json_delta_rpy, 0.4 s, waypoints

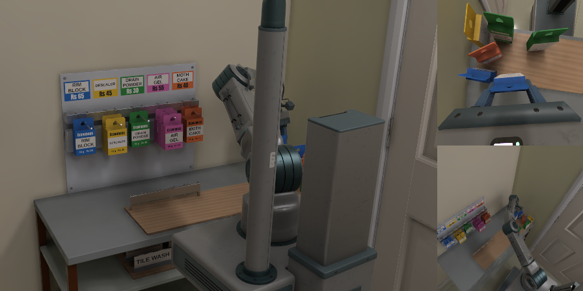R 528 -424 133, -25 -3 -97, -13 99 0, 63. Base. Camera -882 835 818, 76 -54 -34, -57 -82 3

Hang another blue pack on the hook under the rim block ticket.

{"arm": {"position": {"x": 8.6, "y": 64.9, "z": 83.2}, "rotation": {"roll": 0.0, "pitch": -0.2, "yaw": 30.9}, "grip": 0.55}}
